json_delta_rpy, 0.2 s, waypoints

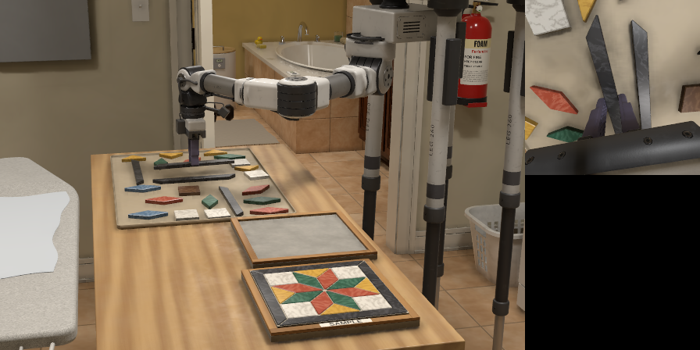R 693 -162 48, 1 0 -100, 17 99 0, 20. Base. Camera 1436 1832 655, -41 -86 -29, -90 43 0

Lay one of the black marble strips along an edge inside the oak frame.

{"arm": {"position": {"x": -12.5, "y": 50.3, "z": 18.0}, "rotation": {"roll": 0.2, "pitch": 0.4, "yaw": 8.0}, "grip": 0.13}}
